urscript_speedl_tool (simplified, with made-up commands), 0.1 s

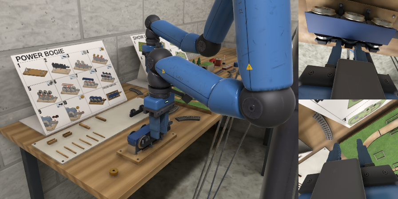R 18 343 1252, 0 100 0, 88 0 47, 40. L 31 394 708, 0 100 0, 61 0 79, 32. Base. Camera 460, 0 37 93, 100 0 0

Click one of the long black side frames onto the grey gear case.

right: speedl(in_tool([0.000, 0.000, 0.000, 0.00, 0.00, 0.00]), a=5)
right: rq_move(147)
left: speedl(in_tool([-0.003, 0.002, 0.016, 0.00, 0.00, 0.00]), a=5)
left: rq_move(196)
set_base([0.000, 0.000, 0.00])
